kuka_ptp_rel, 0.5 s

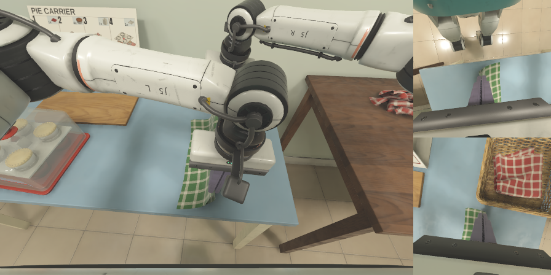R joints 96 16 -98 71 -85 71 56, 589 -33 917, 18 18 -97, -2 -98 -19, 2. L joints 94 3 -91 108 -84 96 103, 302 -18 916, 1 15 -99, 5 99 15, 2. Torso joints 336. Base. Head 0 52. Camera 145 0 1297, 62 0 -79, 0 -100 0

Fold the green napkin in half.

R: PTP_REL {A1 -3.21, A2 5.99, A3 -0.69, A4 3.66, A5 -1.12, A6 -3.57, A7 -2.61}
R: GRIP(0.7)
L: PTP_REL {A1 -2.48, A2 -8.88, A3 -4.14, A4 -8.70, A5 -2.31, A6 -0.56, A7 0.17}
L: GRIP(0.0)
